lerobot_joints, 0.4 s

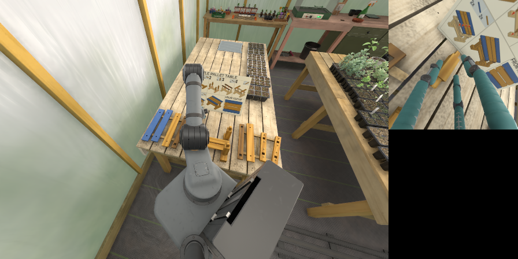R joints 34 11 61 137 35 -76 117, 454 -441 59, 34 -65 -68, 32 -60 73, 57. Torso joints 787. Base. Camera -9 116 833, 41 -42 -81, -72 -70 0
{"j1.pos": 34.0, "j2.pos": 10.7, "j3.pos": 61.3, "j4.pos": 136.8, "j5.pos": 35.5, "j6.pos": -75.9, "j7.pos": 117.2, "grip.pos": 45, "t1.pos": 786.7, "forward.pos": 0.0, "left.pos": 0.0, "turn_left.pos": 0.0}

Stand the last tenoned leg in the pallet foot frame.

{"j1.pos": 33.8, "j2.pos": 11.3, "j3.pos": 66.3, "j4.pos": 133.8, "j5.pos": 35.7, "j6.pos": -78.3, "j7.pos": 118.5, "grip.pos": 45, "t1.pos": 786.8, "forward.pos": -0.2, "left.pos": -0.1, "turn_left.pos": 0.0}
